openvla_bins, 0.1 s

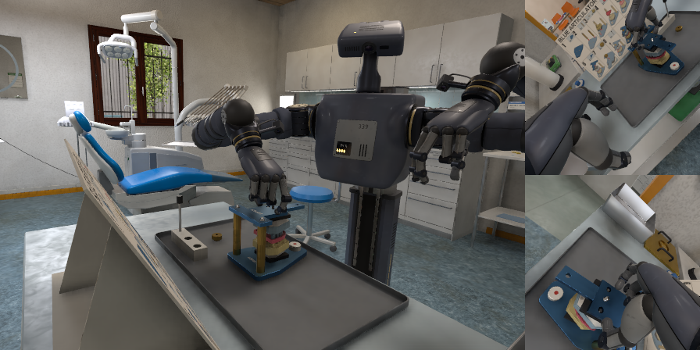R 12 76 676, -3 98 20, 58 18 -80, 31, tips 16 15 110, 16 79 110, 6 45 63, -10 43 56, -22 42 51. L 316 -2 578, -3 98 20, 93 -4 36, 68, tips 15 -5 125, 24 -88 125, 6 -88 126, -10 -40 66, -22 -39 59. Camera 330, 3 -98 -20

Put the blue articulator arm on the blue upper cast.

129 129 128 128 128 128 44 128 128 128 128 128 128 128 128 128 128 128 128 128 128 128 128 128 128 128 128 128 181 128 128 128 128 128 128 128 128 128 128 128 128 128 128 128
